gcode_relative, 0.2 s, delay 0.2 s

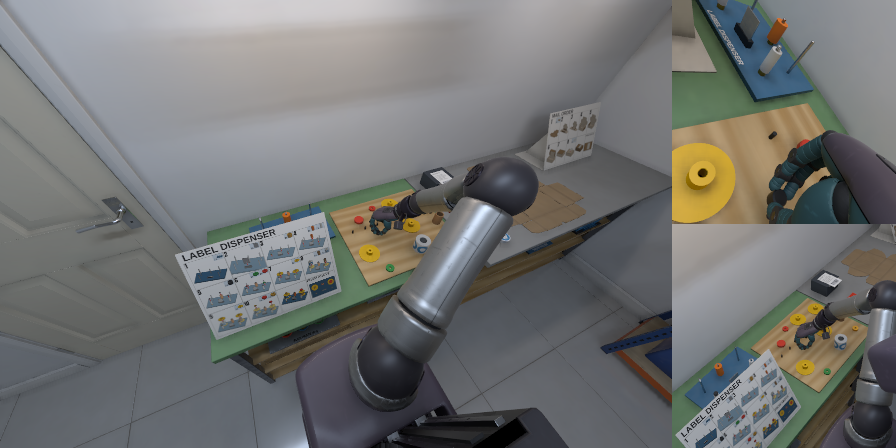R 490 -255 66, 0 0 -100, 83 56 0, 9, tips 16 35 123, 24 59 125, 6 59 125, -10 40 62, -21 40 56. Base. Camera 14 122 763, 62 -25 -75, -37 -93 0

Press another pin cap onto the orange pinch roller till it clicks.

G91 G1 X25.0 Y36.3 Z11.4 A0.0 B0.1 C1.9 S0.0
M100 (ring) 0.0 0.0 -0.9
